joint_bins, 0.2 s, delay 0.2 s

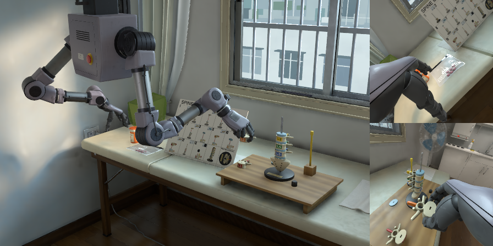R joints -8 12 116 -22 -82 87, 430 -409 232, 37 8 -93, 23 -97 1, 37, tips 15 20 124, 23 72 125, 5 72 125, -12 42 56, -28 40 51. L joints -53 13 133 0 -43 14, 200 304 145, 0 0 -100, -100 0 0, 96, tips 15 12 123, 26 -105 124, 5 -106 125, -16 -106 122, -40 -102 103. Torso joints 470. Base. Camera -850 -1684 866, 57 76 -30, 80 -61 -1

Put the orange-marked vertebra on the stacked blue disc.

145 140 131 140 109 125 59 128 128 128 128 128 128 128 128 128 128 128 128 128 128 128 128 129 128 128 128 129 255 128 128 128 128 128 128 128 128 128 128 128 128 128 128 128 128 128 128 128
